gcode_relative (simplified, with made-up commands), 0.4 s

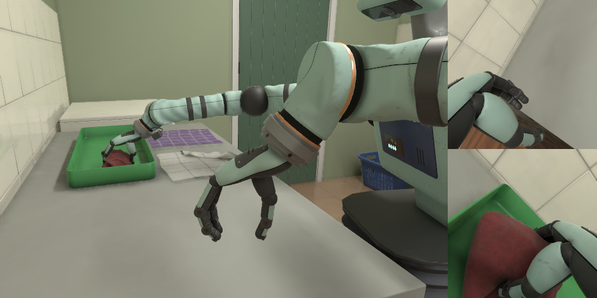R 806 -328 28, 21 3 -98, 97 12 21, 52, tips 12 6 104, 18 72 106, 3 70 105. L 512 275 143, 1 0 -100, -99 17 -1, 40, tips 13 -13 104, 18 -65 105, 3 -66 105. Base. Camera 554 628 346, -7 -96 -28, -100 7 0

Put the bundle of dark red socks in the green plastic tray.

T1 G91 G1 X-0.9 Y1.0 Z1.4 A0.0 B0.0 C0.0 S55.2
T1 M100 (thumb) 0.0 1.0 0.9
T1 M100 (index) 0.0 -1.8 0.5
